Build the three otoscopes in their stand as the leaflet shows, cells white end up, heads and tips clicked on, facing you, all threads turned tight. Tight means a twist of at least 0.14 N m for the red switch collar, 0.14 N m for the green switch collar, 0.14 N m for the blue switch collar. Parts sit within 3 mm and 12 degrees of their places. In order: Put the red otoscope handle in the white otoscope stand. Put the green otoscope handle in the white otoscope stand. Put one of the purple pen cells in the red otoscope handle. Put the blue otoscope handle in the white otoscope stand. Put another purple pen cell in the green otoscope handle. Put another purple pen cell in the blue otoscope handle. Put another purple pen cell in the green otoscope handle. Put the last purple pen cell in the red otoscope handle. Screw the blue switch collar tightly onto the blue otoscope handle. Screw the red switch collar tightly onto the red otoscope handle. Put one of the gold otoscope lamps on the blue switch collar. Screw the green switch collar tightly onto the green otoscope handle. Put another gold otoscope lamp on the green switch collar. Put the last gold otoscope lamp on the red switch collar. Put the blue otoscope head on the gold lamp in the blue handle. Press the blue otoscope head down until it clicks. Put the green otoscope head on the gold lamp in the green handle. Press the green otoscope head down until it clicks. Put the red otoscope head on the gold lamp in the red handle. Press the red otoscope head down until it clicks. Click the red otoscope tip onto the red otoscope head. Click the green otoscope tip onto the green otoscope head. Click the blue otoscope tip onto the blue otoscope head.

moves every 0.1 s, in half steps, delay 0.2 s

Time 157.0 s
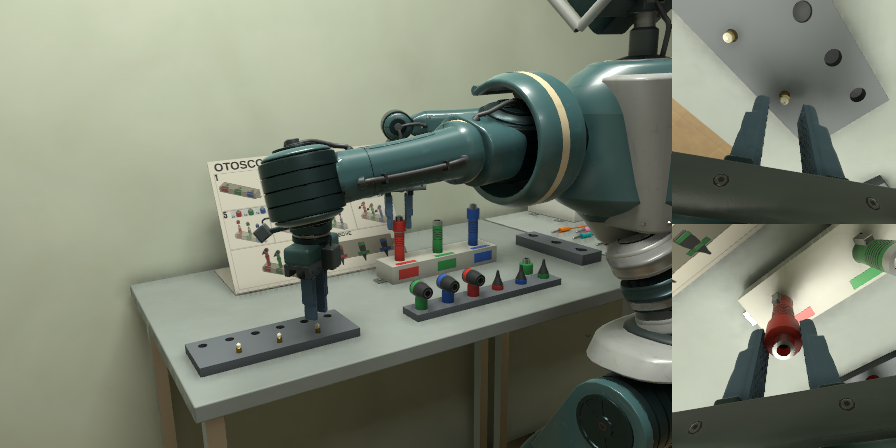C514 R526582568500600500600500497028e601528562 L484598491500600500544500590026e486529416

R500500500502614501500e498508499
R500500500502614501500
R502500501502616501500
R500500503502616501504
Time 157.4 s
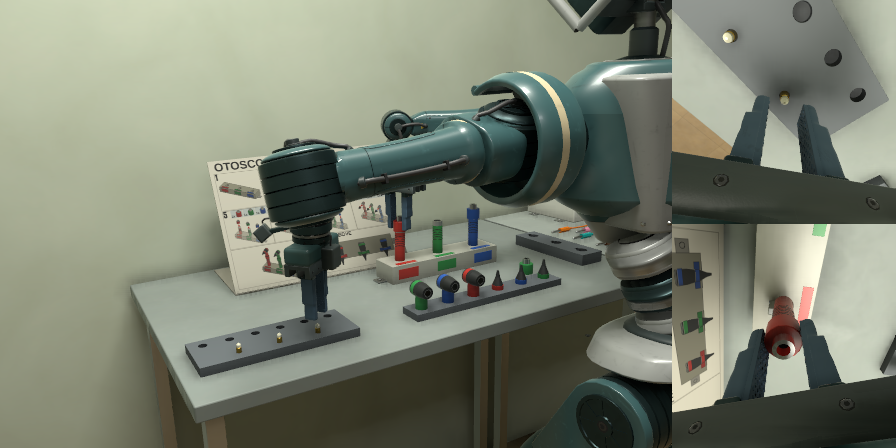C514 R526582568500600500565500424028e601529562 L484598491500600500544500590026e486529416

R500500503503614500500
R500500503503614500500
R502500501503616500500
R502500501503616500500
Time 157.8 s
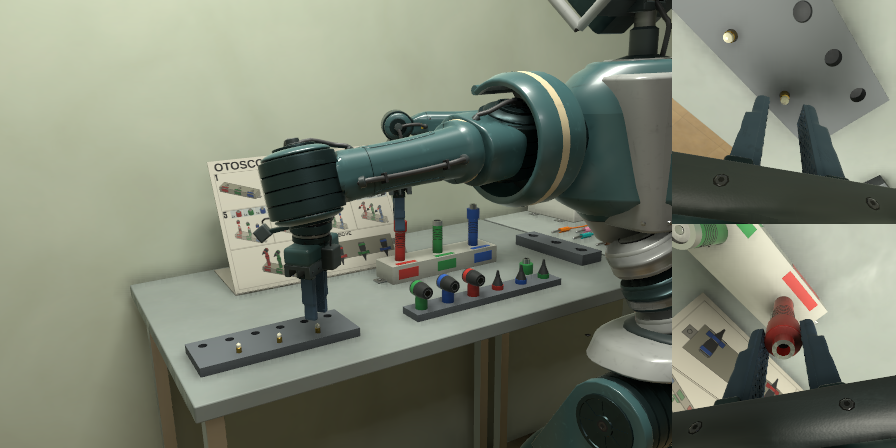C514 R526582568500600500487500401028e601530562 L484598491500600500544500590026e486529416

R502500501503614500500
R500500500503614500500
R502500501503616500500
R502500501502616501500e498510499
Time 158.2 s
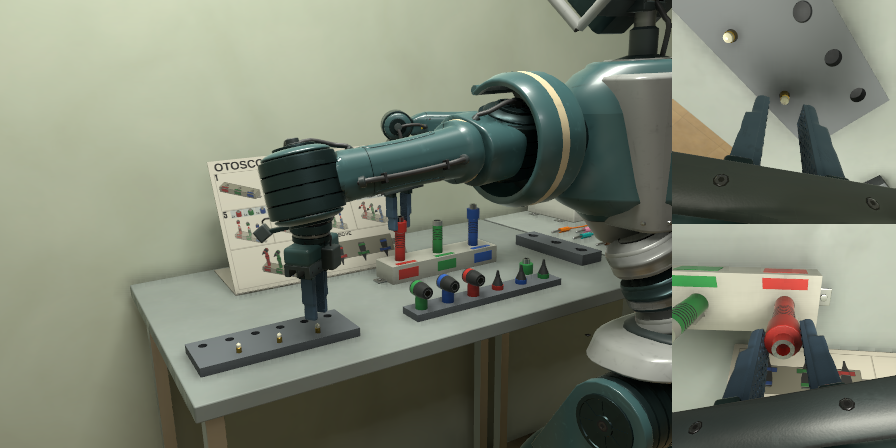C514 R526582568500600500418500442028e601530562 L484598491500600500544500590026e486529416

R502500501502616501500
R500500500500616500500
R500500500500614500500
R500500500500614500500
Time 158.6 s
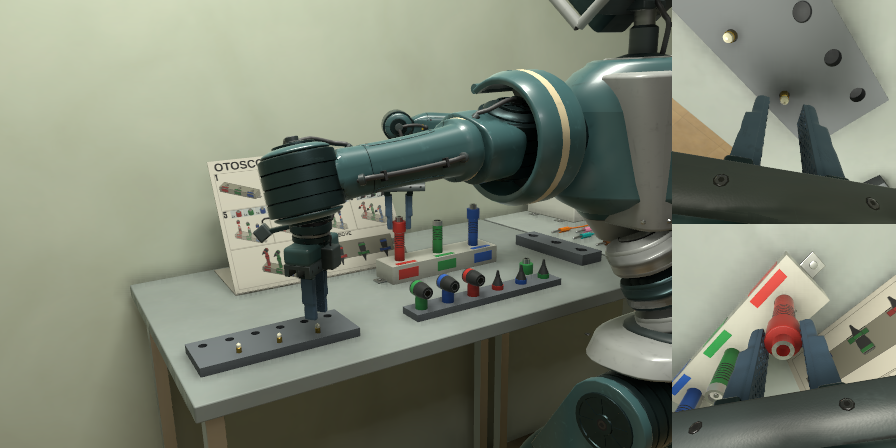C514 R526582568499600501402499522028e601532562 L484598491500600500544500590026e485528417

R500500500502616501500
R500500500502608501500
R500500500502568501500
R500500500500528500500
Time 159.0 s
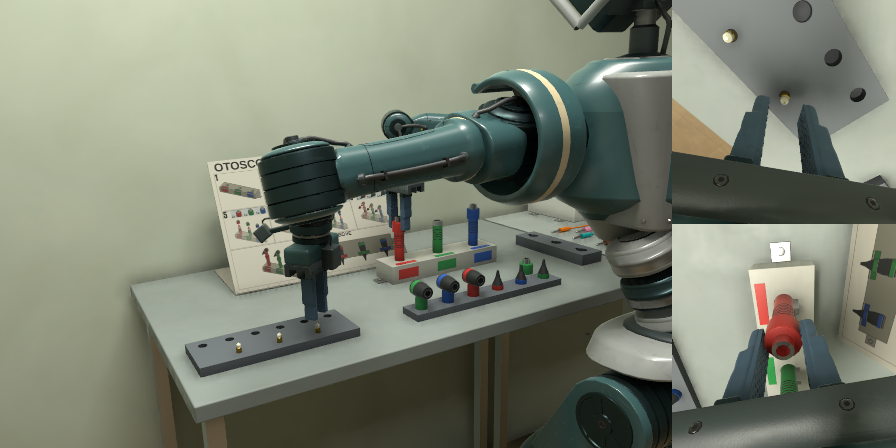C514 R527582568500600500451500587028e601533561 L484598491500600500544500590026e485528417

hold
hold
R499500502503498500510
R499500502503500500508
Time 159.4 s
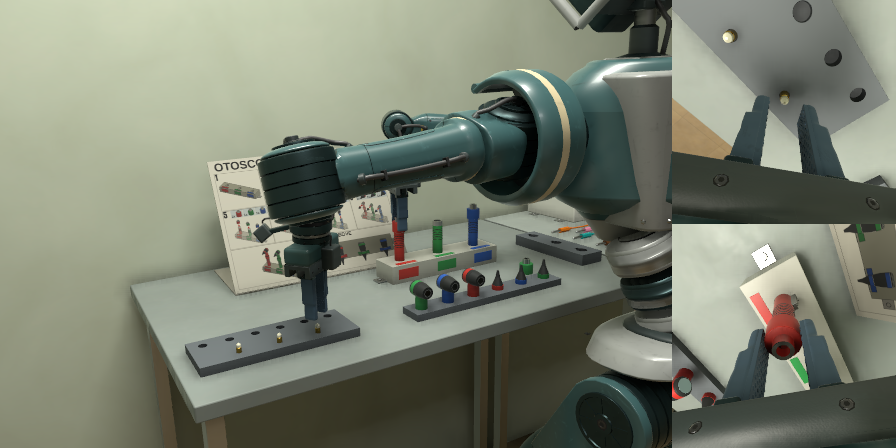C514 R527582568500600500480500598028e601533561 L484598491500600500544500590026e485528417

R498500499500500500500
hold
R500500500500492500500
R500500500500454500500
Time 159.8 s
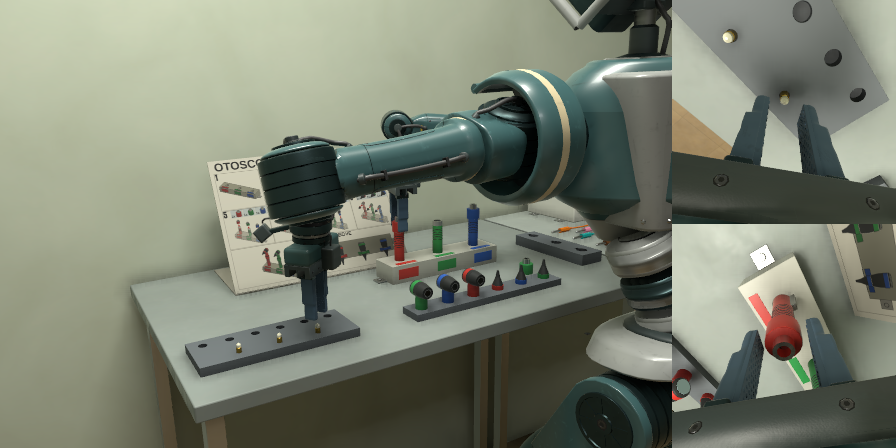C514 R527582568500600501480499598038e601533561 L484598491500600500544500590026e485528417

R500500500500412500500
R500500500498390499500
R500500500500386497500
R500500500500386497500
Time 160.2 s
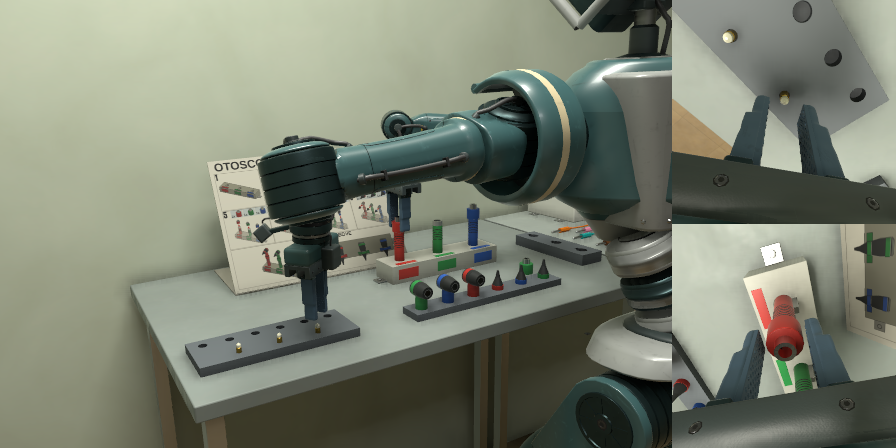C514 R526582568500600501459499591036e601532561 L484598491500600500544500590026e485528417

R500500500498386499500
R500500500498384499500
R500500500500386500500
R500500500500384500500
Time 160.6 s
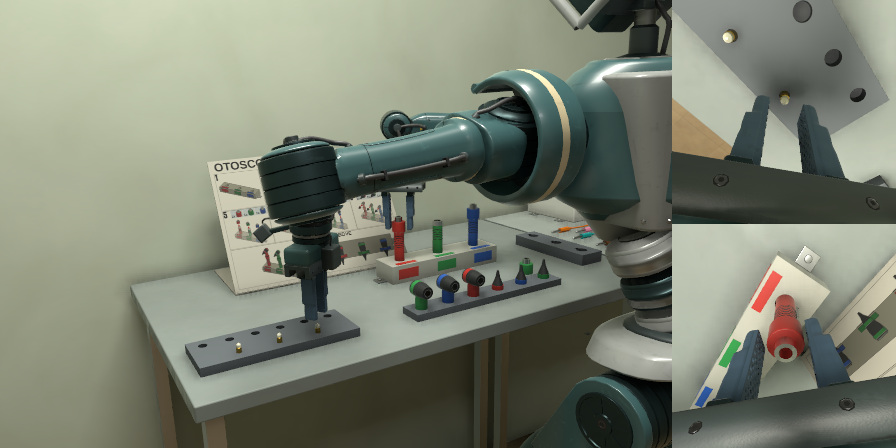C514 R526582568501600500402501521036e601531561 L484598491500600500544500590026e485528417

R502500501498386499500
R500500500498386499500e500502500
R498500499498386499500
R498500499498384499500
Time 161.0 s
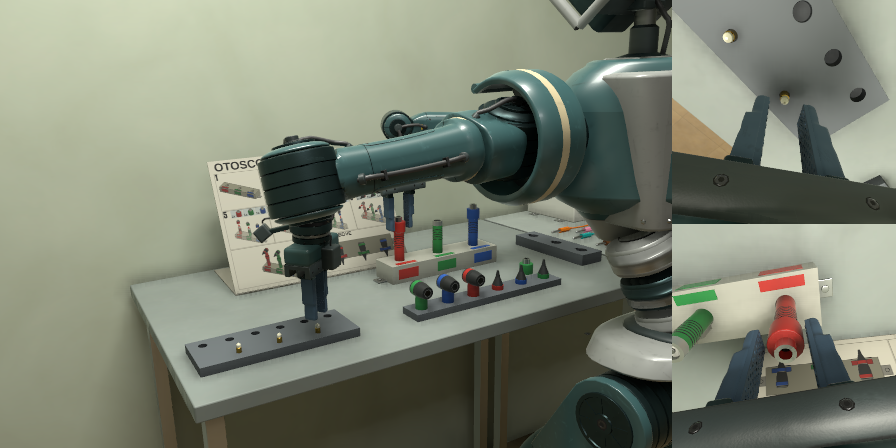C514 R527582568500600501419501442036e601530562 L484598491500600500544500590026e485528417

R500500500500384500500
R500500500500386500500
R502500501500386497500
R502500501500386497500
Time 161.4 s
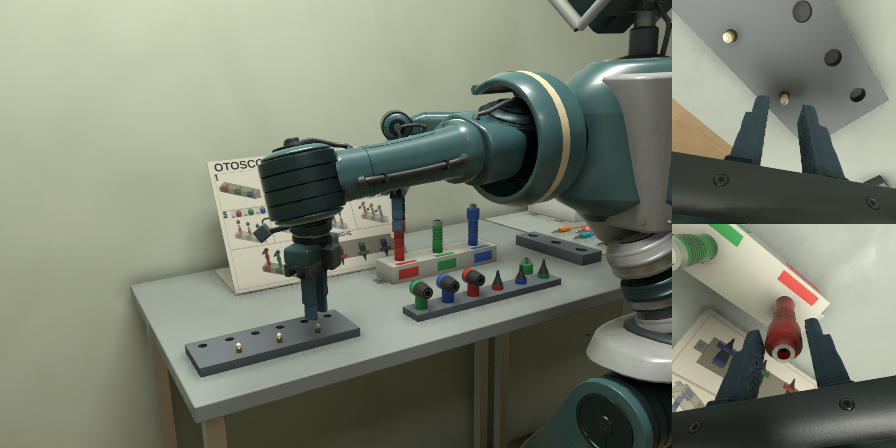C514 R526582568500600501489501401036e601530562 L484598491500600500544500590026e486529417

R500500500498384499500
R500500500498384499500
R500500500498384499500
R500500500498386499500
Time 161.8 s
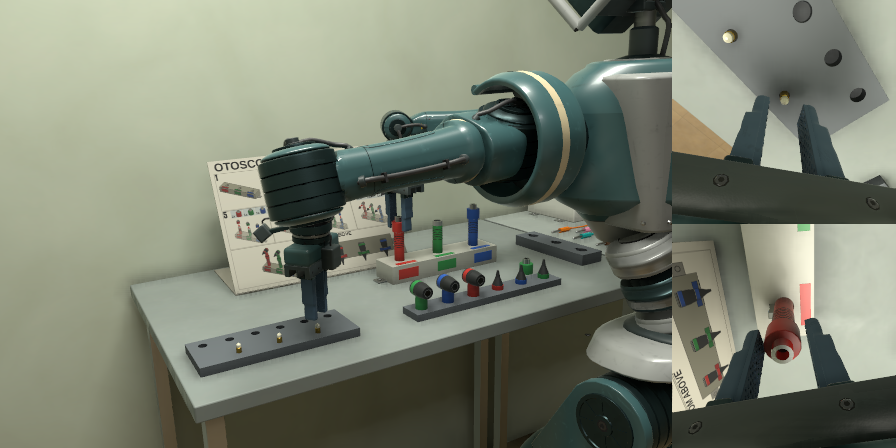C514 R526582568500600501565500424036e601529562 L484598491500600500544500590026e486529417

R500500500498386499500
R500500500498386499500
R500500500498386499500
R500500500500384500500
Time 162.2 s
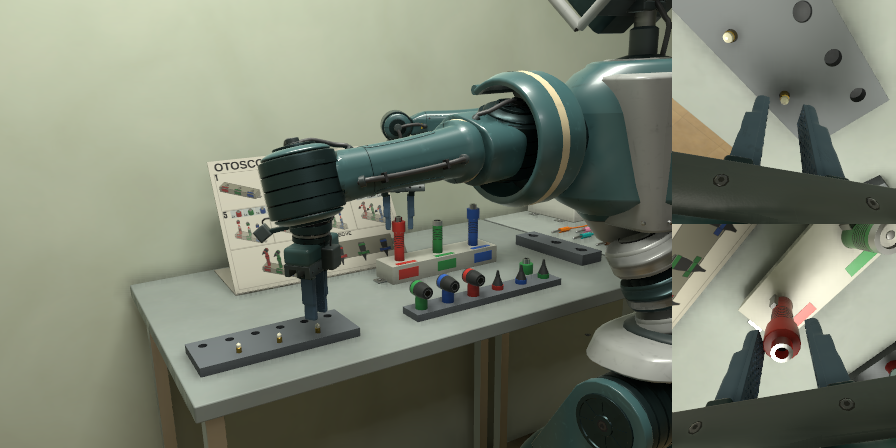C514 R527582568500600501600500498036e601528562 L484598491500600500544500590026e486529417

R500500500500386500500
R500500500498386499500
R500500500500392497500
R500500500501430498500
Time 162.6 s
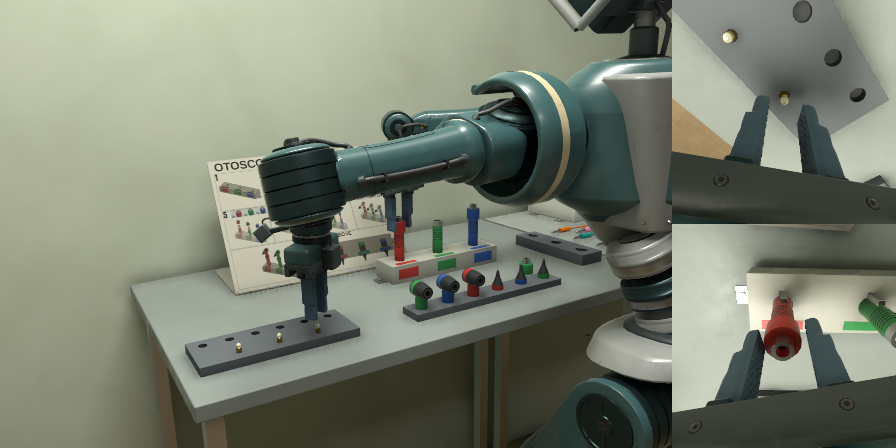C514 R527582568500600501569500572036e601527562 L484598491500600500544500590026e486529417

hold
R500500500500496500500
R500500500500500500487
hold
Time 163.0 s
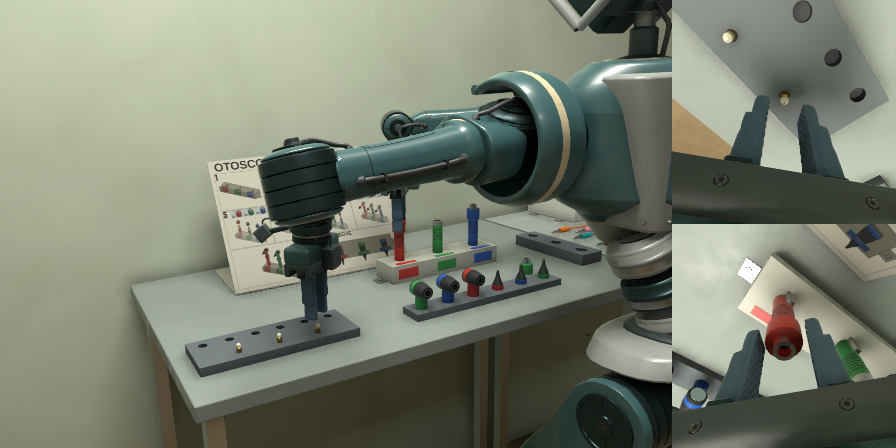C514 R527582568500600501524499597036e601527562 L484598491500600500544500590026e486529417

hold
hold
R500500500500508500500
R500500500500544500493
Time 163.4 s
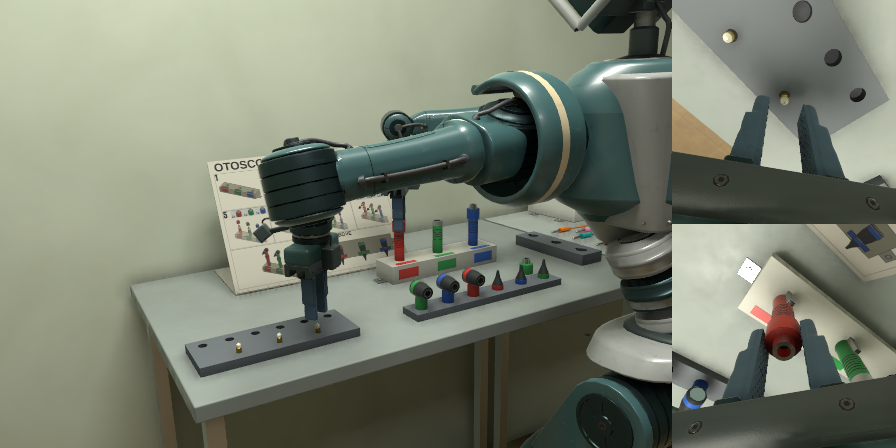C514 R526582568500600501524499597028e601527562 L484598491500600500544500590026e486529417

R500500500499584502504e500510500
R500500500500606503500
R500500500502608501500
R499500502502608501500
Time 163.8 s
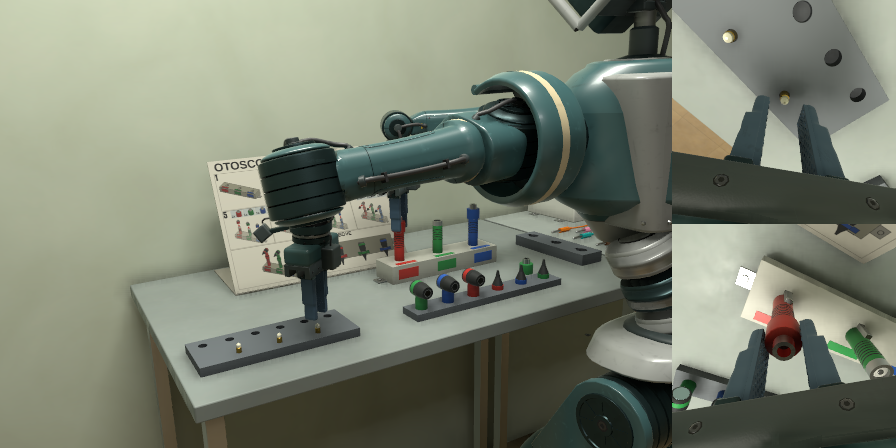C514 R526582568500600501553499585028e601528562 L484598491500600500544500590026e486528417

R500500503502610501500
R502500501502610501500
R502500501502610501500
R502500501502610501500
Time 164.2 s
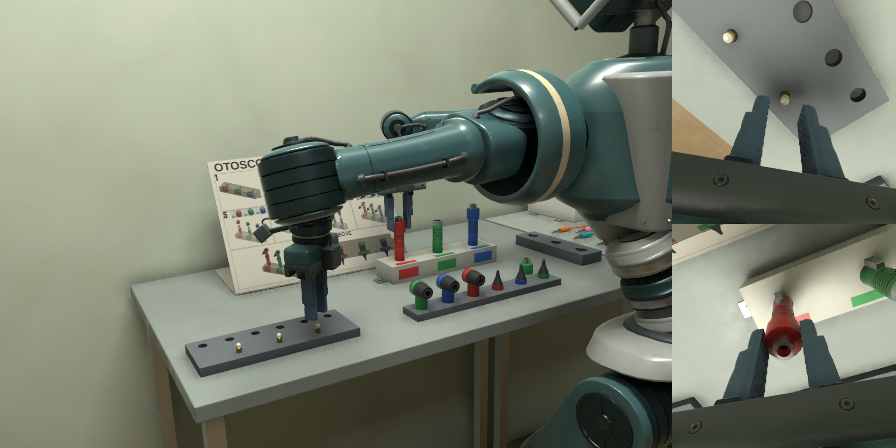C514 R526582568500600501597500523028e601528562 L484598491500600500544500590026e485528417

R502500501502610501500
R500500500502608501500
R499500502502610501500
R499500502502610501500
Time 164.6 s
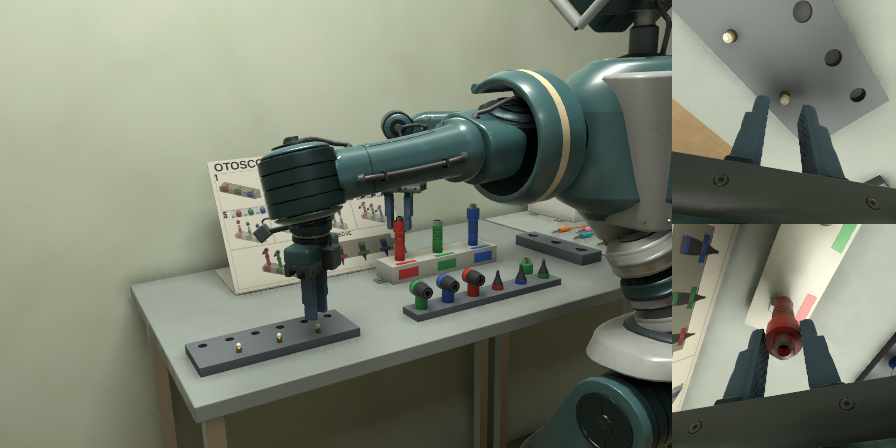C514 R526582568500600501589500455028e601529562 L484598491500600500544500590026e485528417

R499500502502610501500
R500500500502610501500
R502500501502610501500
R502502501503608500500
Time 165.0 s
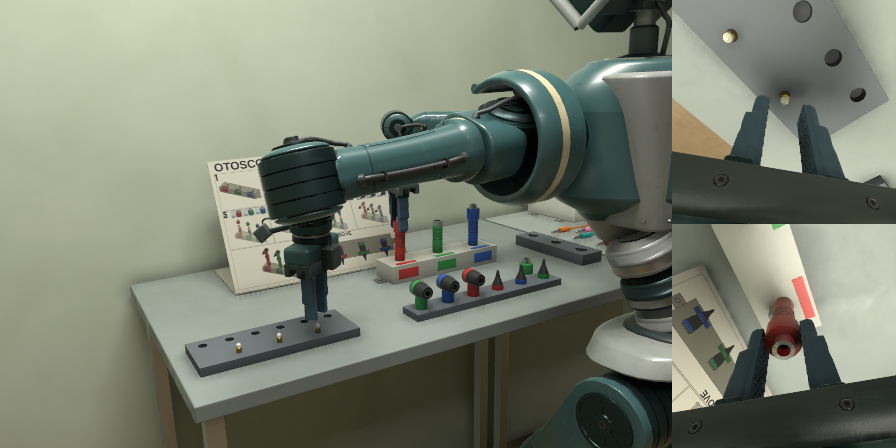C514 R526582568500600500521500402028e601529562 L484598491500600500544500590026e485528417

R500502503503610500500
R500502503503610500500e497508498
R500502503503610500500
R502500501503610500500
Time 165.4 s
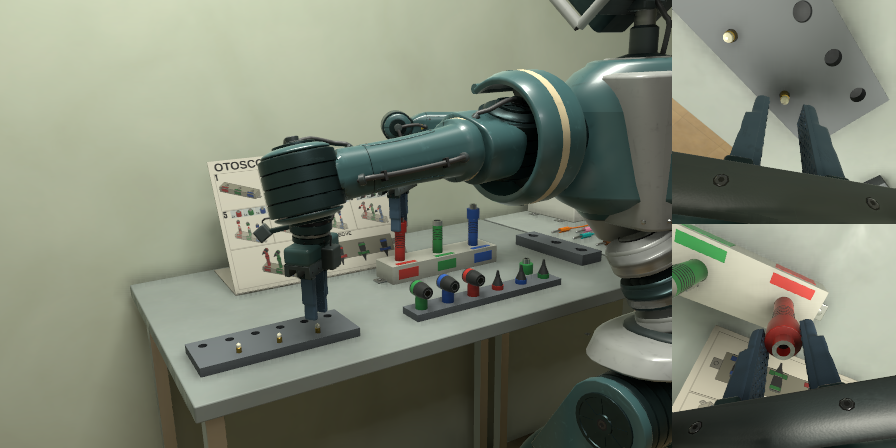C514 R526582568500600500454500411028e601530562 L484598491500600500544500590026e485528417

R503500500503610500500
R503500500500610500500
R502502501500610500500
R500502500501610498500
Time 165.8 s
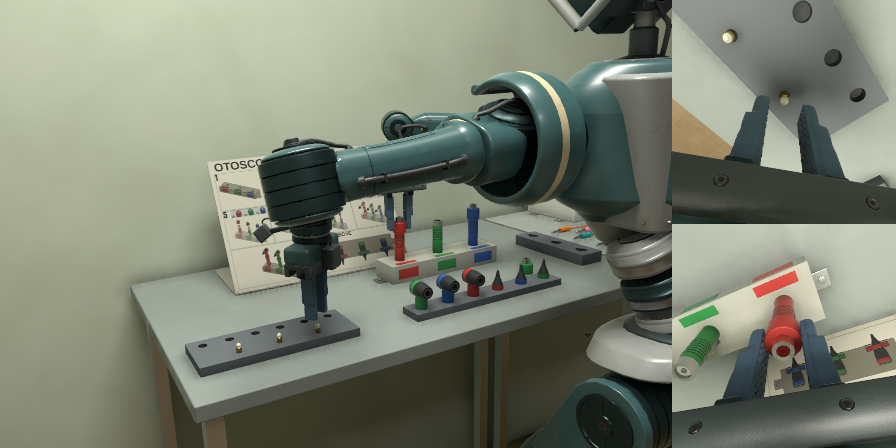C514 R526582568500600501402500481028e601531562 L484598491500600500544500590026e486529416

R500502500501612498500
R500500500500612500500
R500500500500604503500
R498500499500568503500e500510500
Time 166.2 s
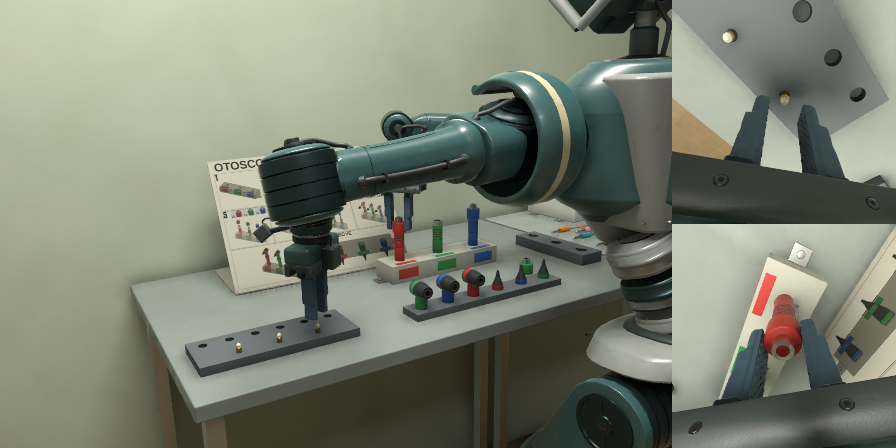C514 R527583568501600501417500556029e601531561 L484598491500600500544500590026e486529417

R498500499500528500500
hold
hold
R498500499500522500500
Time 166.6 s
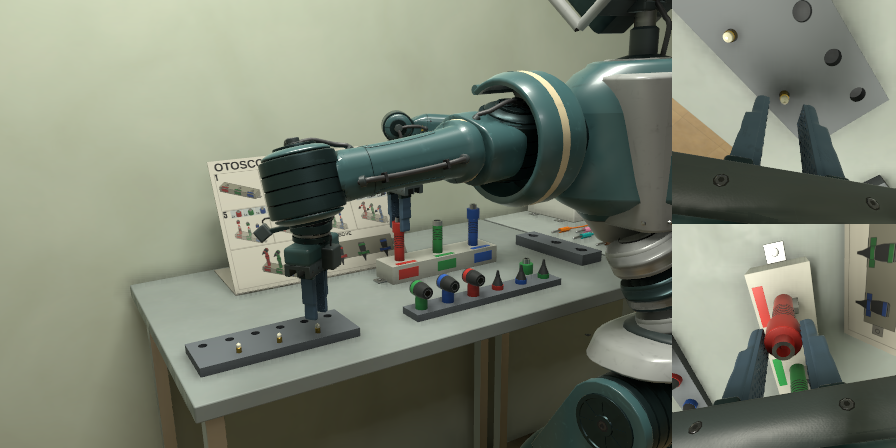C514 R527583568500600501453499588028e601533561 L484598491500600500544500590026e486529416

R498500499500540500500
R498500499499532502500
hold
hold
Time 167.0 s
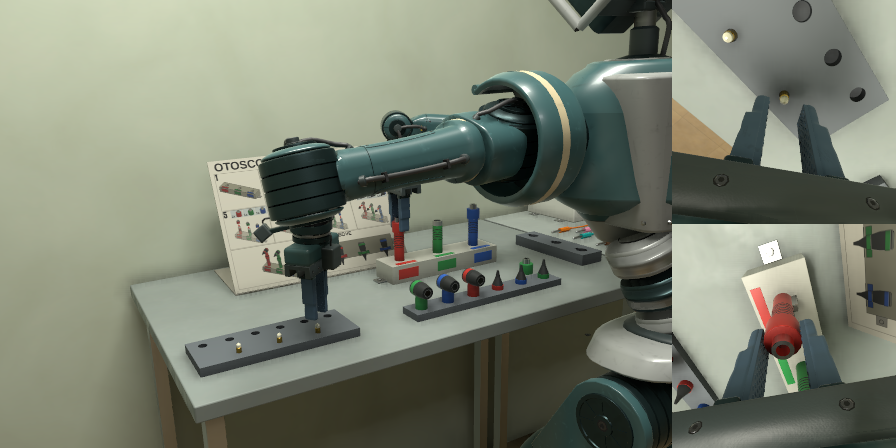C514 R527583568501600501465499594028e601533561 L484598491500600500544500590026e486529417

R497500500500504500518
hold
hold
hold
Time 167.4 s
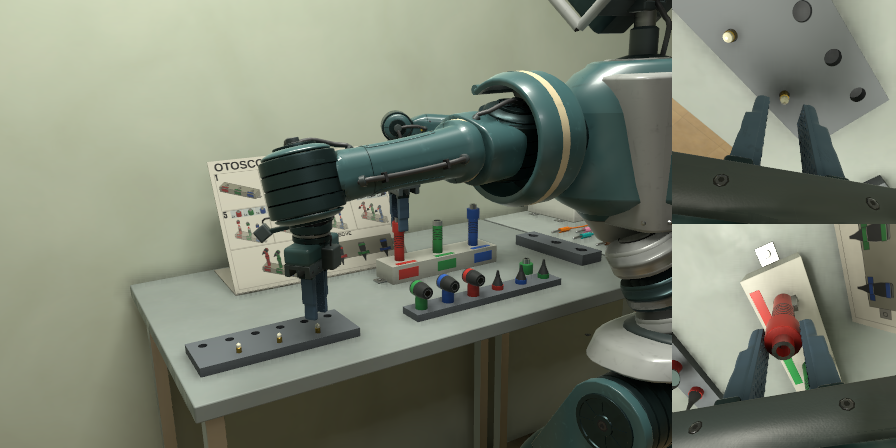C514 R527583568501600501470500595028e601533561 L484598491500600500544500590026e486529417

hold
hold
R501476498 L500516500
R503452500500498500500 L502530501
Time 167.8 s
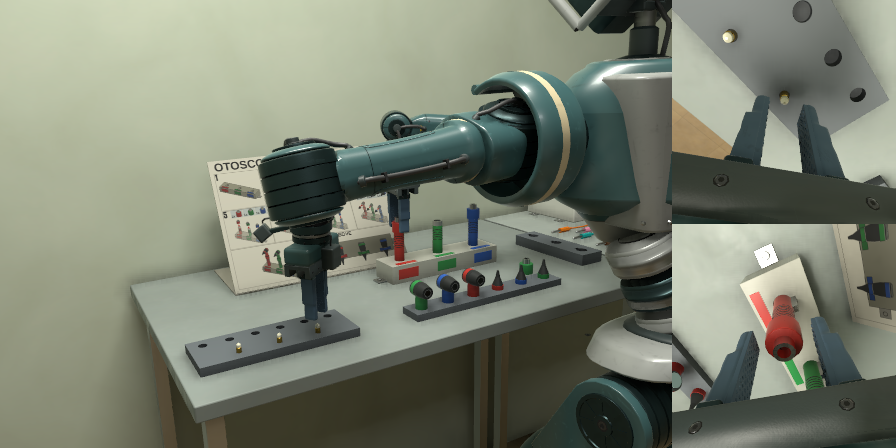C514 R526583568501600501472500596046e600533561 L484598491500600500544500590026e486529417

R510442500500492500500 L502536501
R524454501500484500500 L499532502500500500482
R546478499500472500500 L500520500
R564498498500464500500 L500506500
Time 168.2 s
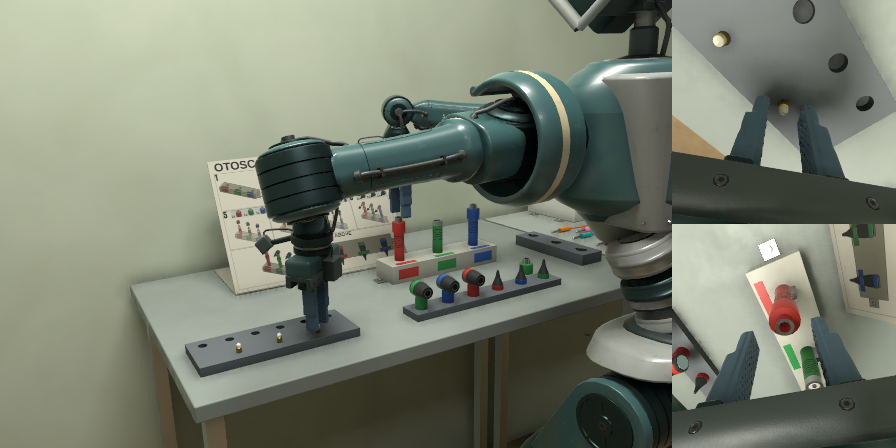C514 R528573568501600501468499595046e601529562 L484604491500600500544500590026e485528418

R572514497500462500500
R572518497498462499500
R571520498498462499500
R568520499498462499500 L500500500500500500497
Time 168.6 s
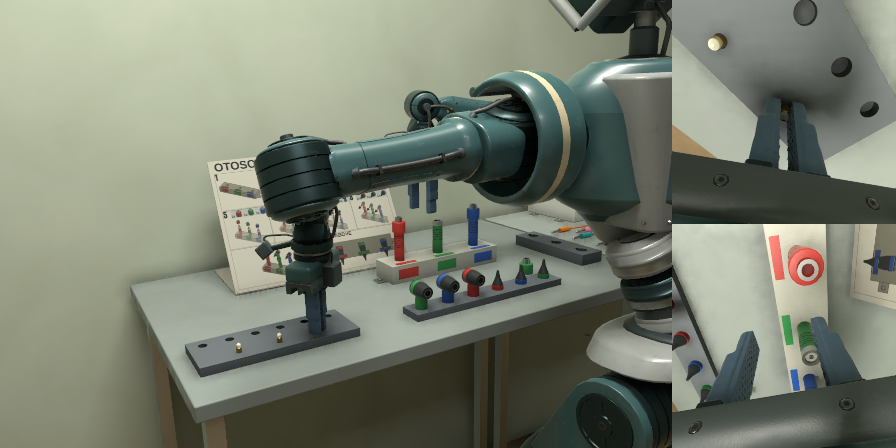C514 R541573567500600501445499584046e613531571 L484606491500600500544500590008e484528419

R568522499498462499500
R567522497498462499500
R564524498500462497500
R564526498501462498500
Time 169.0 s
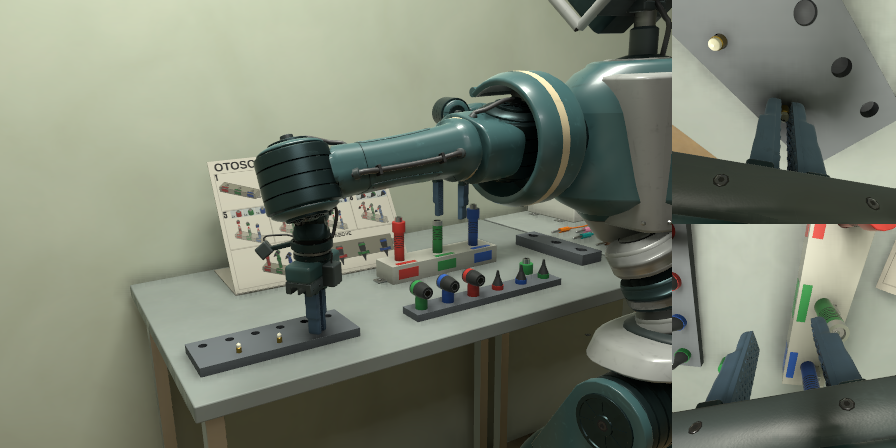C514 R556578567499600501424499565046e627535578 L484606491500600500544500590007e484528419

R564530498500462500500
R564532498498462499500
R563530499498462499500
R563532499498462499500
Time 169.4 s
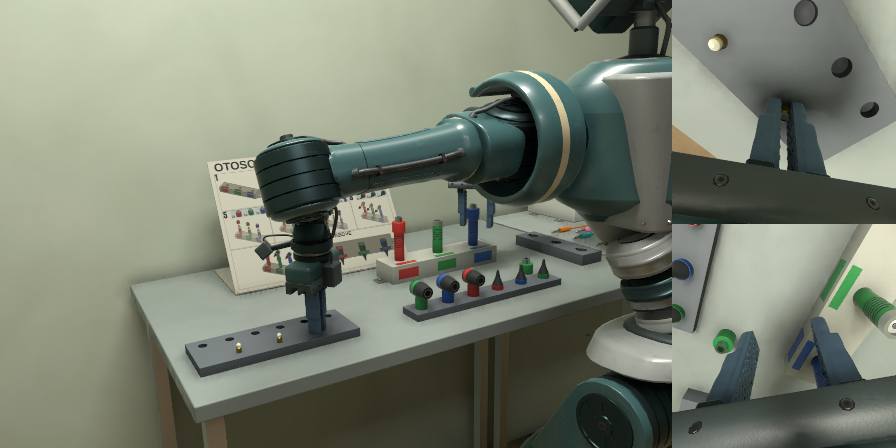C514 R569583566499600501409499542046e640538581 L484606491500600500544500590008e484528419

R567534497500462500500
R570536497500462500500
R567536497498462499500
R560536500498464499500
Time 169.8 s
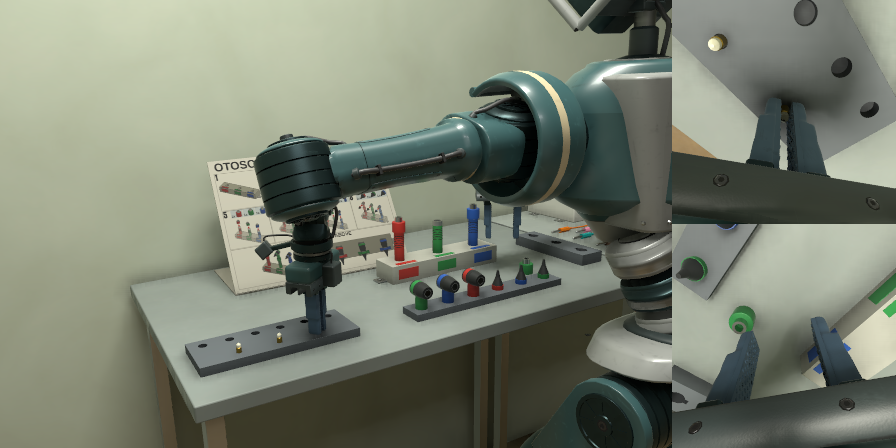C514 R583590566499600501401499515046e654541582 L484606491500600500544500590008e484528419

R541532498500472500500
R523524500500482500500
R508512499500492500500
hold
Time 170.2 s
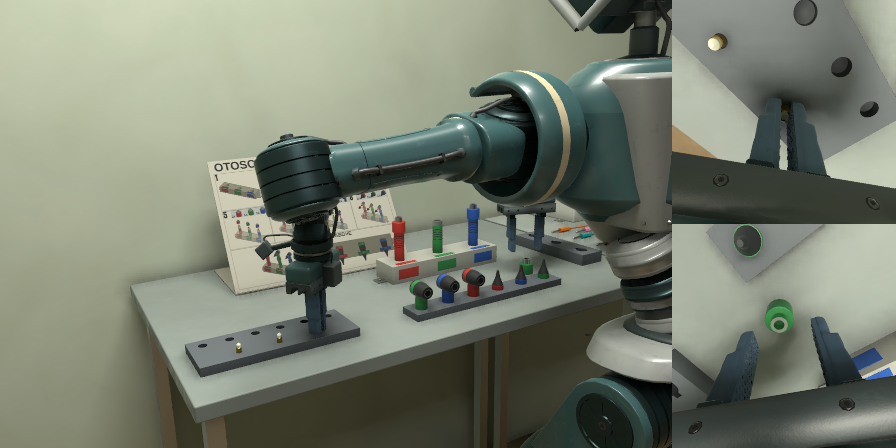C514 R593597565499600500400500493046e667543581 L484606491500600500544500590008e484528419

hold
hold
R500520503501500498500
R500540503
R500546503
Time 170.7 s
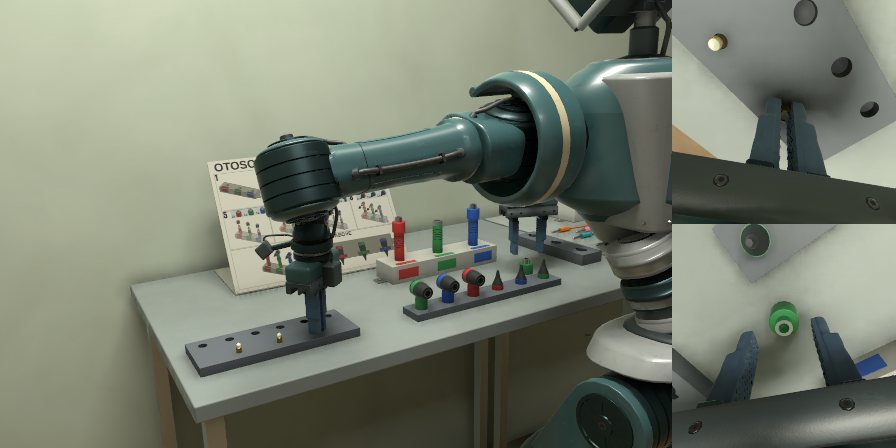C514 R594598565499600500401499489046e668544580 L484606491500600500544500590008e484528419

R500540500
R500526500
hold
hold
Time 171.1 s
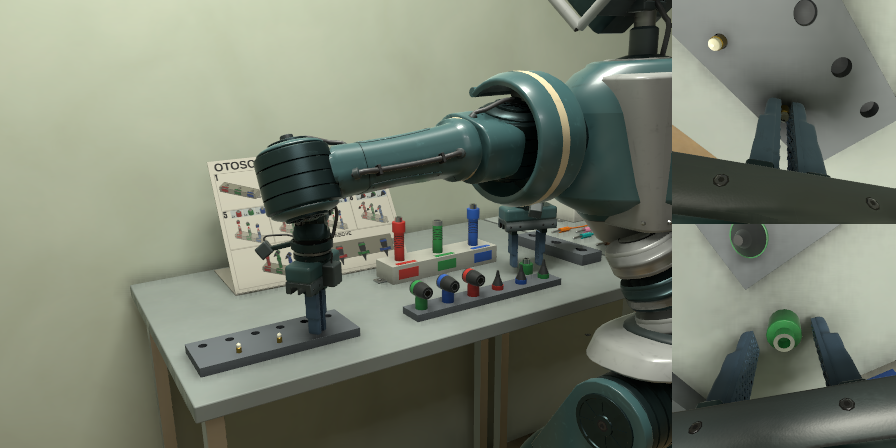C514 R595607566500600501401500489046e668548579 L484606491500600500544500590008e484528419

R500498500500500500477
hold
hold
hold
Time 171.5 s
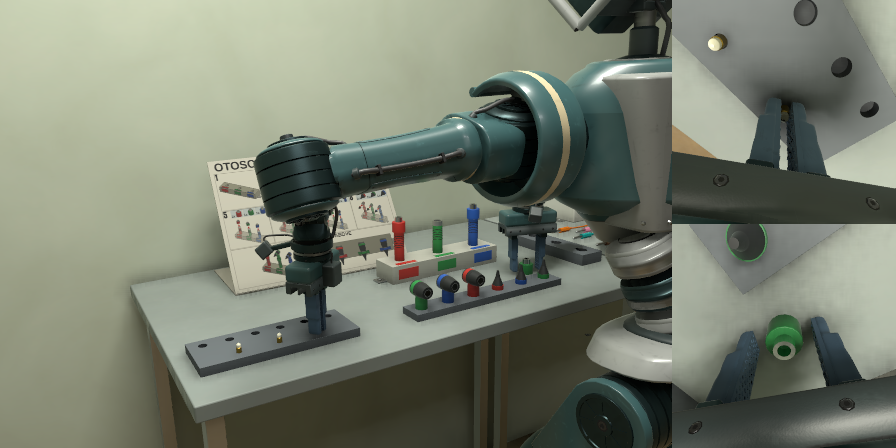C514 R595608566500600501401500489041e668548579 L484606491500600500544500590008e484528419

hold
hold
R500500500500500500493
R500500500500500500504
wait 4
R494486501498494499500
R490472503498488499500
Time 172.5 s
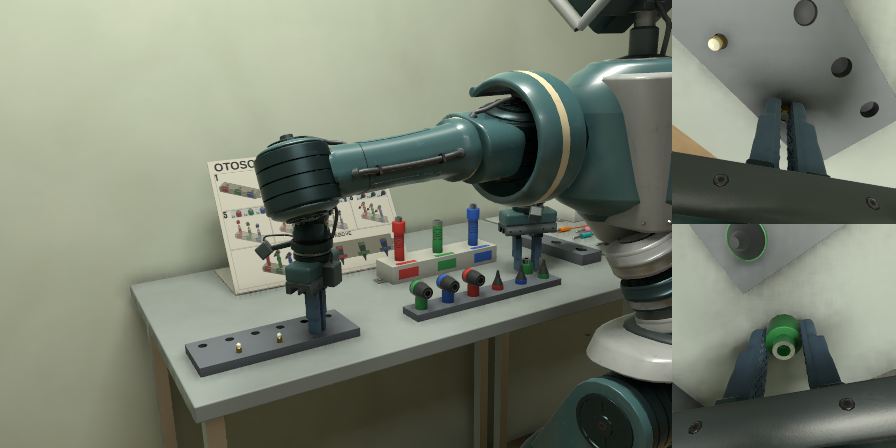C514 R595608566500600501401500489028e668548579 L484606491500600500544500590008e484528419

R482466504500478500500
R476468505500470500500
R468466509500464500500
R462464511500464500500
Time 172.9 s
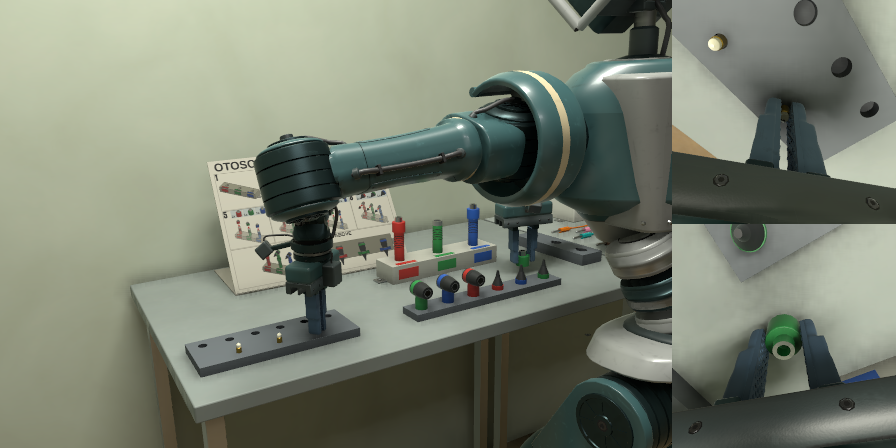C514 R592603566500600500403501478028e666546580 L484606491500600500544500590008e484528419

R458466513500462500500
R459468512500462500500
R460470510500464500500
R462472511500464500500
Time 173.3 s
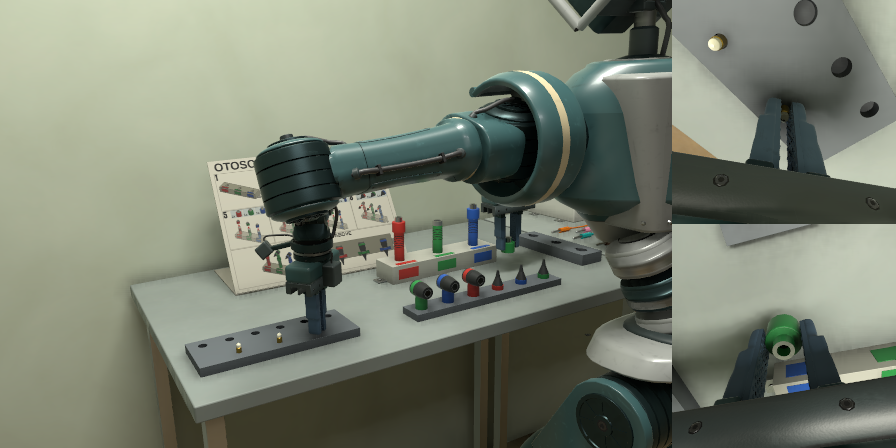C514 R584595569501600500412501452028e658542582 L484606491500600500544500590008e484528419

R463474510500462500500
R464474511500462500500
R464474511500464500500
R463472510500464500500
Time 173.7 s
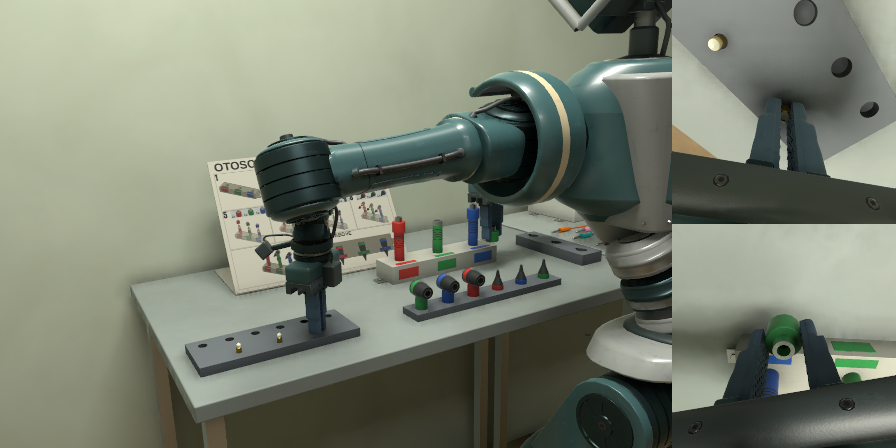C514 R577590571501600500426501433028e650538582 L484606491500600500544500590008e484528419

R463472510500462500500
R463472510500462500500
R462472511500464500500
R456470512500464500500
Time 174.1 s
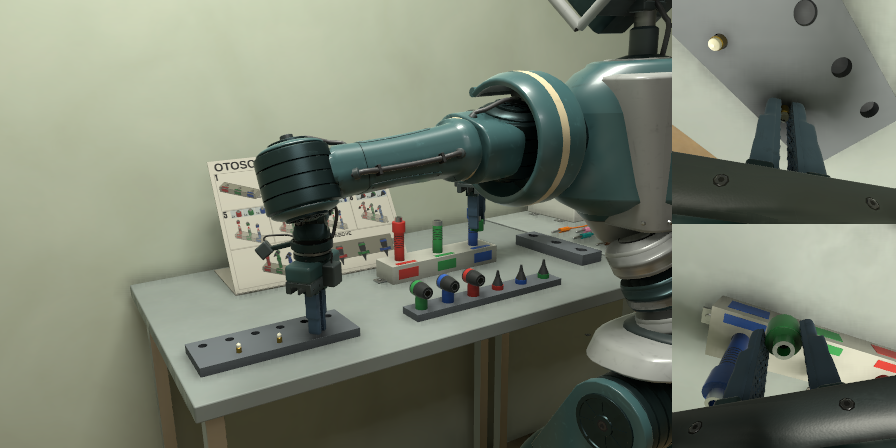C514 R568584573501600500450501414028e643535582 L484606491500600500544500590008e484528419

R456472512500462500500
R459474512500462500500
R464478511500462500500
R466484509500464500500
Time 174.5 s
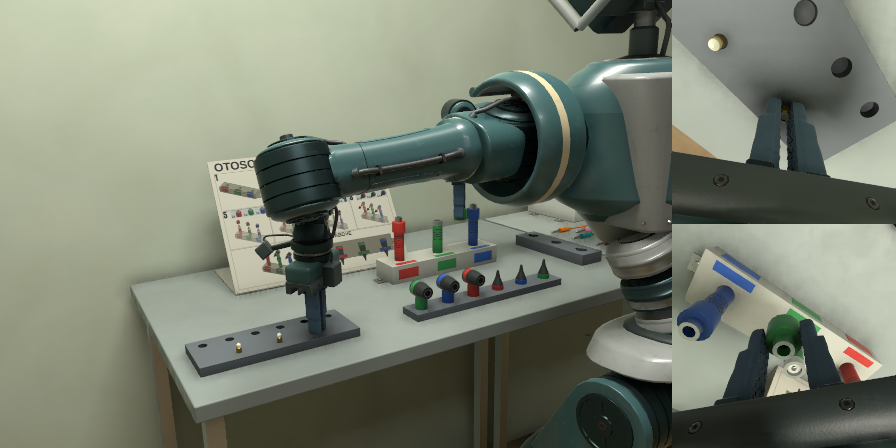C514 R559578576501600500475501403028e634531581 L484606491500600500544500590008e484528419

R464488511500464500500
R463494510500466500500
R471502509502474501500
R482510507502482501500
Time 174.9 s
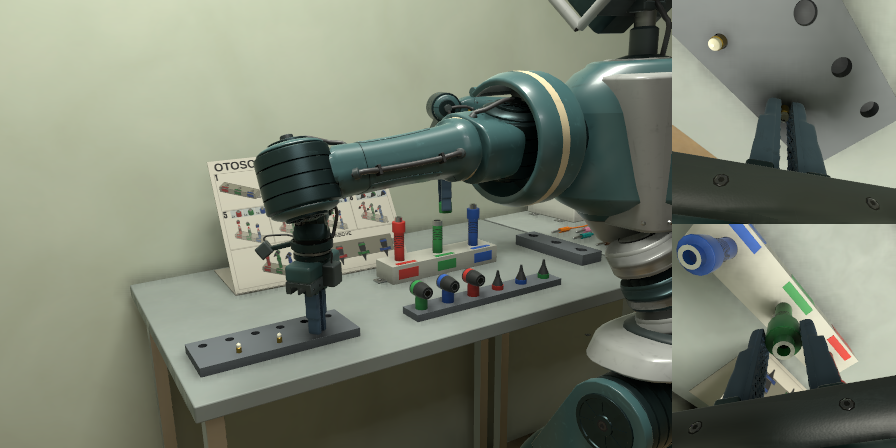C514 R552574578501600500502500400028e627528578 L484606491500600500544500590008e484528419

R492508504
hold
hold
hold
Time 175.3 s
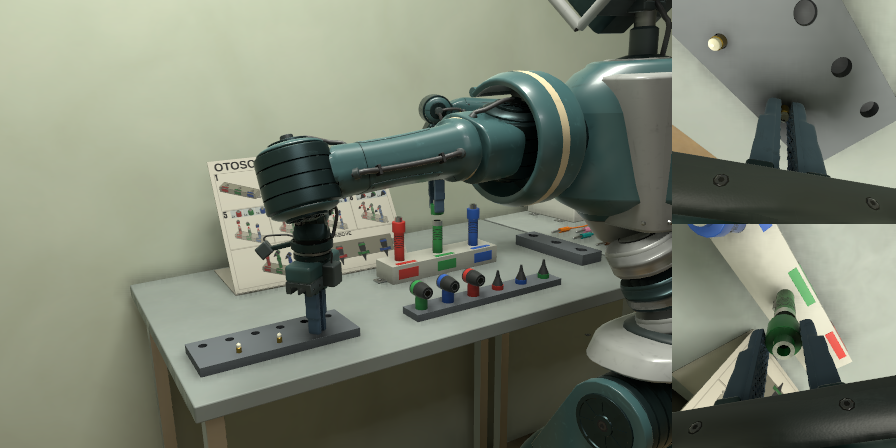C514 R548576579501600501512501401028e623527577 L484606491500600500544500590008e484528419

hold
R501510498499500502500
R501518498
R503520500
R502514501
R500510500
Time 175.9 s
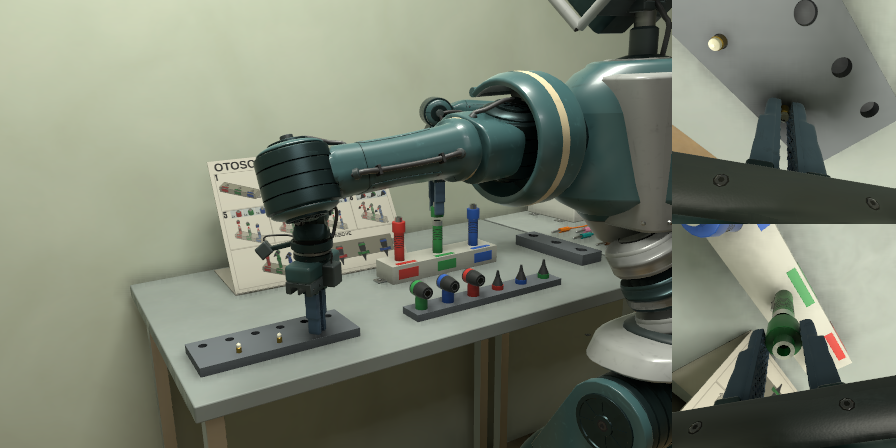C514 R548578579500600500512500401028e623529577 L484606491500600500544500590008e484528419

R500510500
R500512500
R502516501498500499500
R503518500
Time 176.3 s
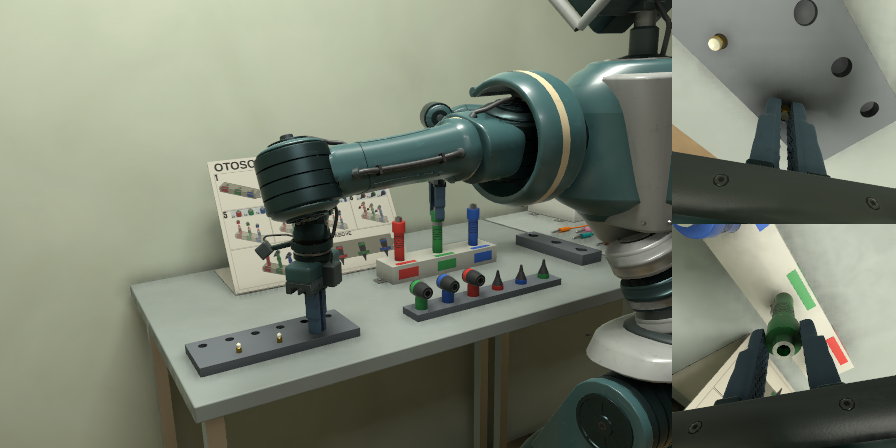C514 R548580579499600501512501401028e623530577 L484606491500600500544500590008e484528419

hold
hold
hold
R501508498
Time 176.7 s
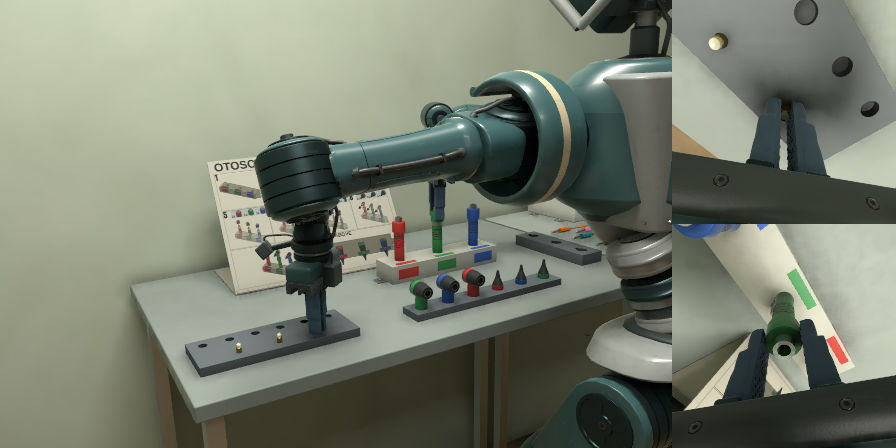C514 R548580579499600501512501401028e624530577 L484606491500600500544500590008e484528419

R501500498
R500496500
R500494500
R500498500
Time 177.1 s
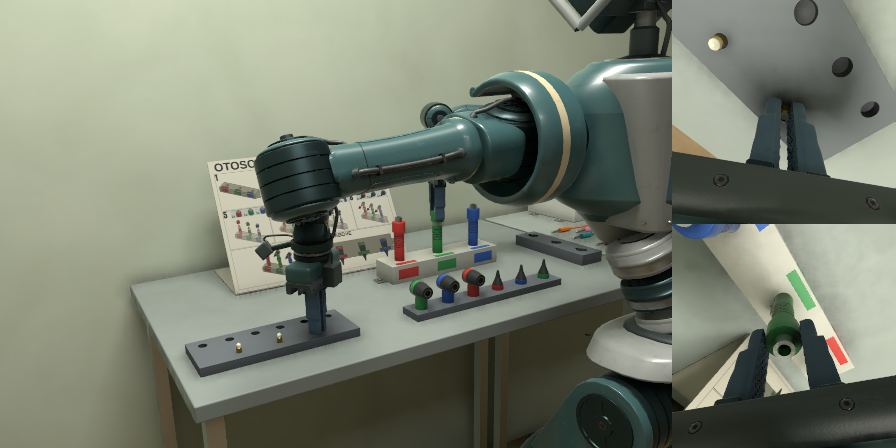C514 R549580579500600500512500401028e623530577 L484606491500600500544500590008e484528419

R500506500
R500514500
R500516500
hold
